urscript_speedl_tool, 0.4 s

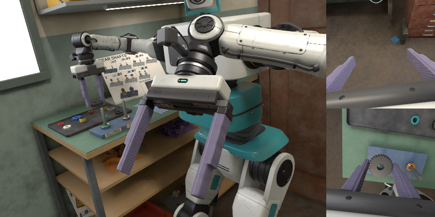R -330 290 1079, 0 100 0, 73 0 68, 58. L -37 218 343, -43 69 -58, -80 0 59, 128. Base. Camera 429, -4 31 95, 99 14 0

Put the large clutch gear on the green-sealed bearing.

speedl(in_tool([-0.063, 0.016, 0.003, 0.00, 0.00, -0.02]), a=5) # right
rq_move(154) # right
speedl(in_tool([0.000, 0.000, 0.000, 0.00, 0.00, 0.00]), a=5) # left
rq_move(0) # left
set_base([0.000, 0.000, 0.000])
